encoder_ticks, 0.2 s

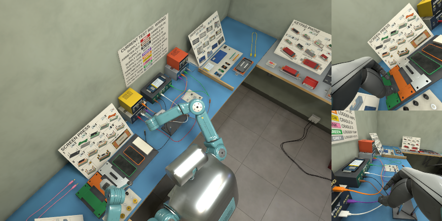R joints 150 22 -120 99 -91 108 1, 614 -237 144, 54 -17 -83, -30 -95 0, 11, tips 15 28 125, 15 65 125, 6 43 74. L joints 152 72 -83 123 -84 99 -125, 470 310 224, 0 -3 -100, -100 -7 0, 11, tips 15 -28 124, 15 -65 126, 6 -43 74. Torso joints 90. Base. Camera 51 343 1474, 34 -41 -85, -77 -63 -1
3757,2298,684,3172,1018,3282,2055,11,15,28,125,15,65,125,6,43,74,3780,2870,1104,3444,1097,3176,626,11,15,-28,124,15,-65,126,6,-43,74,90,0,0,2048

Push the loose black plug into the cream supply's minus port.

3737,2169,679,3082,1115,3290,2128,11,15,29,125,15,65,125,6,44,74,3779,2871,1103,3444,1096,3174,626,11,16,-28,124,15,-66,125,6,-44,74,90,0,0,2048
